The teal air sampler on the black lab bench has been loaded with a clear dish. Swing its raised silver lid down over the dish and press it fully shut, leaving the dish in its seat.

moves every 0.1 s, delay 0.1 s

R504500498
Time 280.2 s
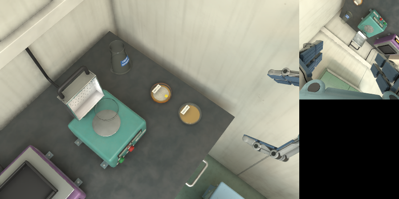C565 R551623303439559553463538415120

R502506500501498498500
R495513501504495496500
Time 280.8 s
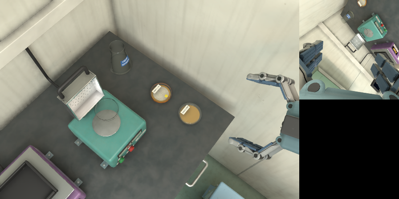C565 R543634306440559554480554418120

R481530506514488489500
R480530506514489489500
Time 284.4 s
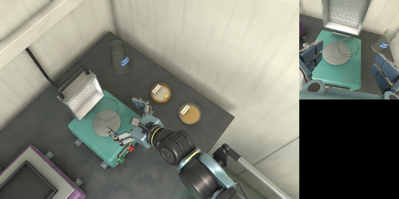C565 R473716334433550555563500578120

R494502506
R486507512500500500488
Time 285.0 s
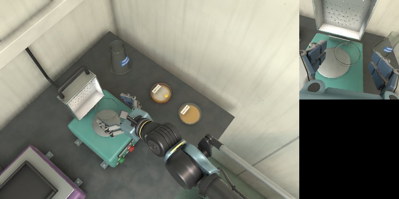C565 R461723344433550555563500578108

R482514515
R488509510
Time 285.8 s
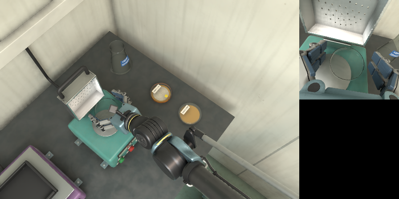C565 R455728349433550555563500578108

hold
hold
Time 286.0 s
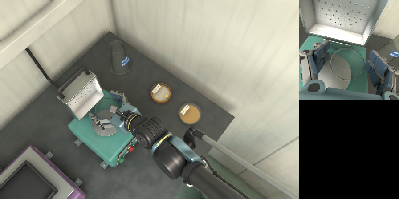C565 R455728349433550555563500578086

hold
hold
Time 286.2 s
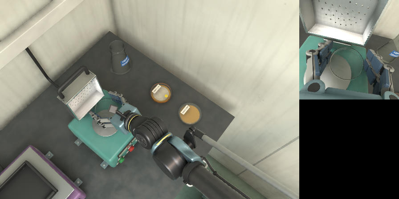C565 R455728349433550555563500578086

hold
hold
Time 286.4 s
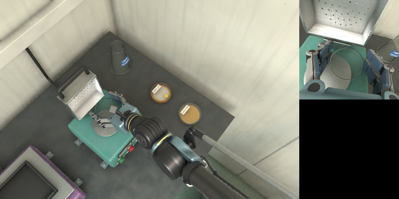C565 R455728349433550555563500578086

R501496498
R502493495
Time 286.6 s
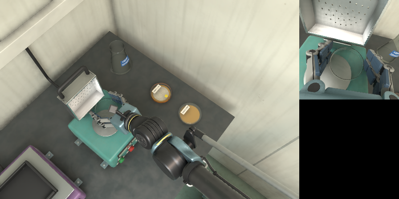C565 R455728349433550555563500578086

R502493488
R502496482
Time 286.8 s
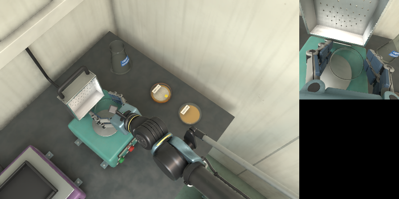C565 R456727347433551555563500578086

R502498478
R502500478
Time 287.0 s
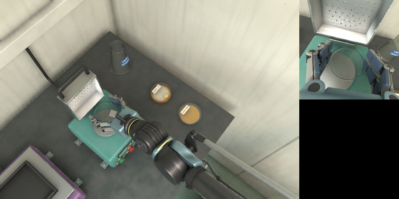C565 R456727342433550555563500577086

R501502484
R501503491
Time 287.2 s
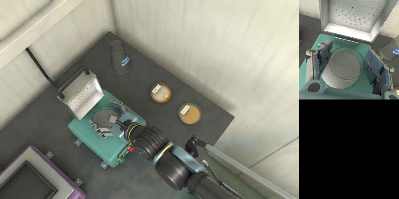C565 R456727339433550555563500577086

hold
R501500498500500500522
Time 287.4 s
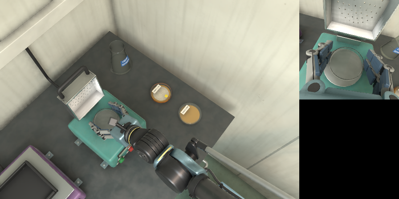C565 R456728338433550555563500578086

hold
hold
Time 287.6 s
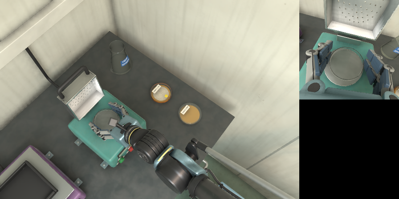C565 R456728338433550555563500577099

hold
hold
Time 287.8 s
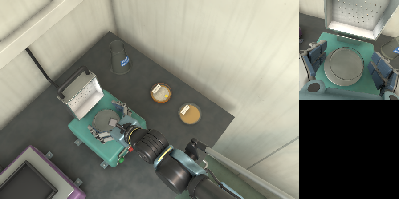C565 R456728338433550555563500577108

hold
R505489496
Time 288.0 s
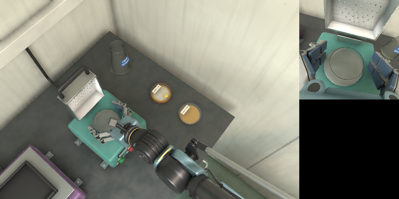C565 R456728338433550555563500577108

R509479493498502501480
R512469490493506504500
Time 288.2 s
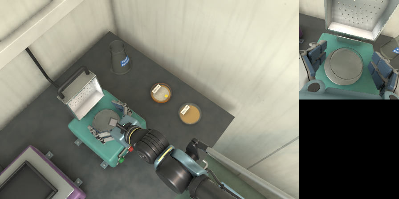C565 R458725337434551555564501577107

R510465492488510508461
R508464493485513509500
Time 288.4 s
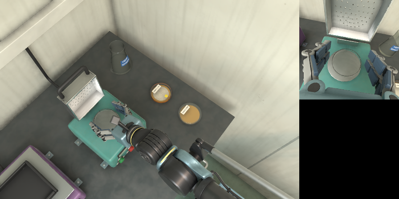C565 R460718335435552555569510572074

R506465495484514510474
R504467497484515510500
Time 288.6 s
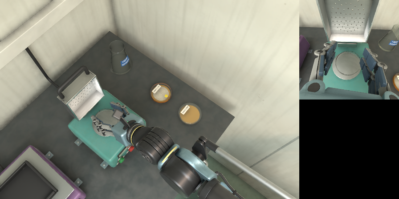C565 R460713334437554555573519565065

R502468498483516511479
R500468499482516511500
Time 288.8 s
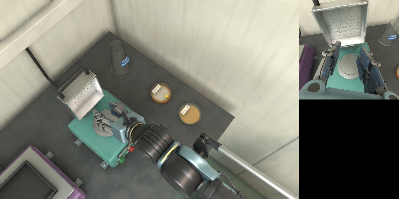C565 R461705334439557555579535551039

R499467500481517512500
R498468502481517512500
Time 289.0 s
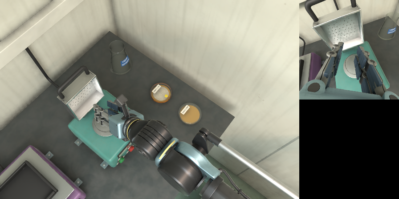C565 R461698334441560555581547536036

R497468502480518513500
R495468503480518513500
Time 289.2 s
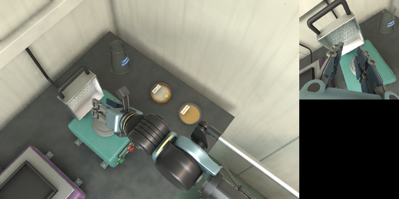C565 R460694334443562554580555523036

R494469504479518513500
R491471506479518512500
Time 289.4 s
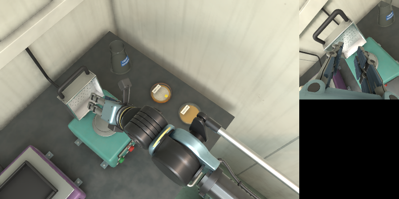C565 R459686335444565551576566499036

R489471508480518512500
R485473512480518512500
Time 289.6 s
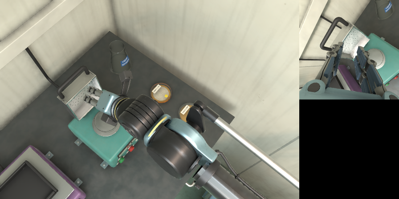C565 R457680337445568548569570479036

R480475516481517512500
R471486523487512508500
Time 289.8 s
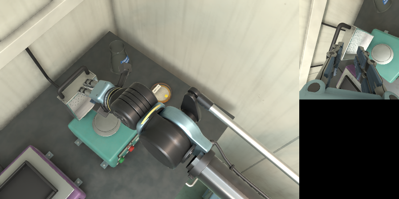C565 R453675340445571545559571461036

R466496527495505504500
R469508526
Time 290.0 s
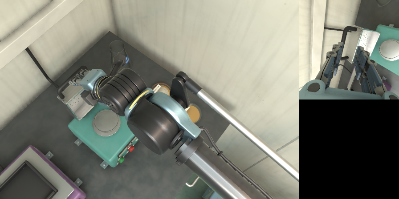C565 R445674345446571544555570455036

R477513519
R486514512
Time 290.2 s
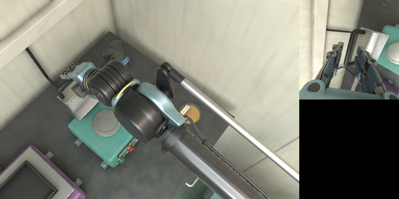C565 R440677350445571544555570455036

R492509506
R498503502
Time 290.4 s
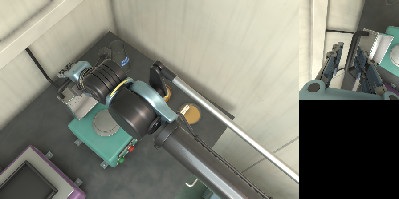C565 R438679351445571544555570455036

R499500500500500500471
hold
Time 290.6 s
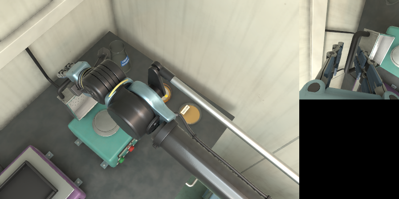C565 R438680352445571544555571455031

hold
hold
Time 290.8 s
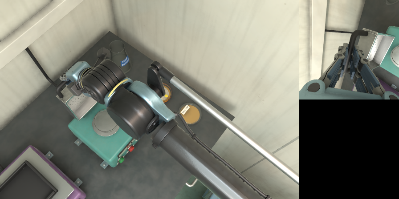C565 R438680352445571544555570455013

hold
hold
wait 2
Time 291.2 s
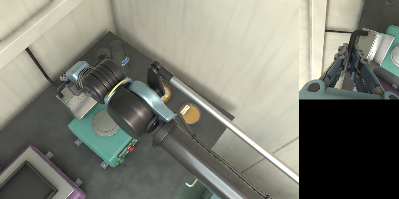C565 R438680352445571544554570454013

hold
R501497498
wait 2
R507497494501499500500
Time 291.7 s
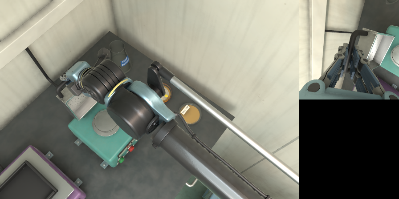C565 R438680352445571544554570454013

R513497489502499501500
R523498480
